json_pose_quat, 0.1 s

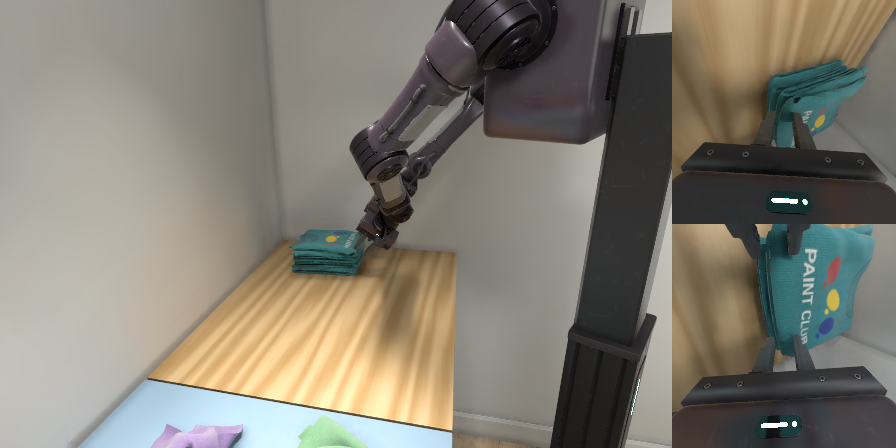R 623 -174 92, 53 22 -82, 69 45 57, 25. L 562 -78 91, 65 -6 -75, 69 45 57, 25. Base. Camera -218 869 610, 64 -69 -34, -74 -67 -3
{"right": {"position": [0.623, -0.174, 0.092], "rotation": [0.184, 0.469, 0.830, 0.238], "gripper": 0.025}, "left": {"position": [0.562, -0.078, 0.091], "rotation": [0.312, 0.500, 0.792, 0.160], "gripper": 0.025}, "base": [0.000, 0.000, 0.000]}

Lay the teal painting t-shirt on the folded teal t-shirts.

{"right": {"position": [0.615, -0.180, 0.093], "rotation": [0.178, 0.471, 0.834, 0.226]}, "left": {"position": [0.553, -0.084, 0.092], "rotation": [0.307, 0.499, 0.797, 0.148]}}
